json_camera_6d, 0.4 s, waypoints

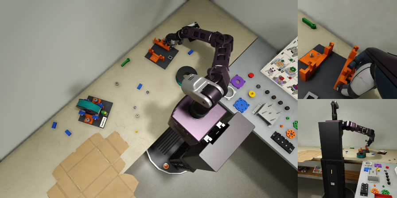R 129 -365 1400, -17 52 84, -82 -55 17, 17, tips 13 19 104, 13 58 105, 6 38 53, -8 36 47, -18 35 43. Base. Camera 1305, -1 -29 -96
{"arm": {"position": [0.129, -0.365, 1.400], "rotation": [-0.548, 0.657, -0.518, -0.819, -0.546, 0.175], "gripper": 0.017, "thumb": [0.013, 0.019, 0.104], "index": [0.013, 0.058, 0.105], "middle": [0.006, 0.038, 0.053], "ring": [-0.008, 0.036, 0.047], "little": [-0.018, 0.035, 0.043]}, "base": [0.000, 0.000, 0.000]}

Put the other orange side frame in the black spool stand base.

{"arm": {"position": [0.136, -0.361, 1.405], "rotation": [-0.501, 0.704, -0.504, -0.849, -0.512, 0.128], "gripper": 0.002, "thumb": [0.013, 0.039, 0.099], "index": [0.015, 0.038, 0.098], "middle": [0.006, 0.038, 0.053], "ring": [-0.008, 0.035, 0.047], "little": [-0.018, 0.034, 0.043]}, "base": [0.001, -0.001, 0.000]}
